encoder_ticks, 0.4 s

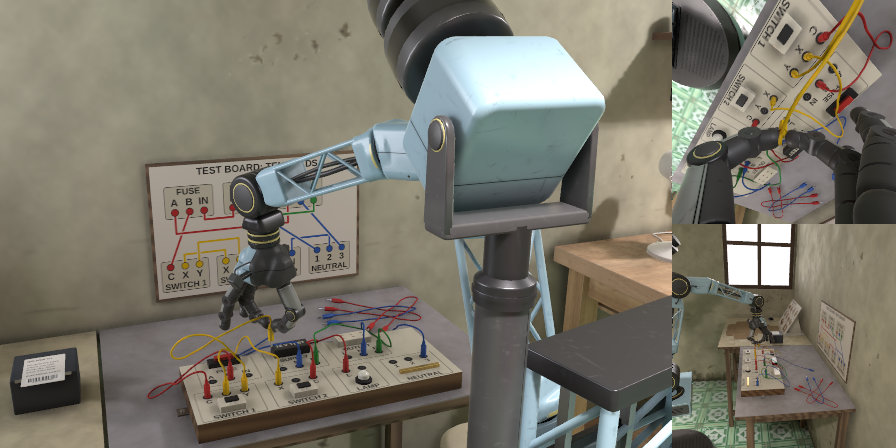R joints -2 7 14 103 -7 68 -5, 606 125 974, 5 -7 -100, 91 41 2, 4, tips 0 -16 159, 30 95 176, 0 11 161, -30 95 176. Torso joints 239. Camera -469 645 1519, 82 -51 -27, -53 -85 0
2024,2131,2213,3222,1967,2824,1992,4,0,-16,159,30,95,176,0,11,161,-30,95,176,239

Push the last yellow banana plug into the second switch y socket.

2056,2104,2197,3299,1981,2779,1894,0,0,-1,149,30,95,176,0,-12,145,-30,95,176,239
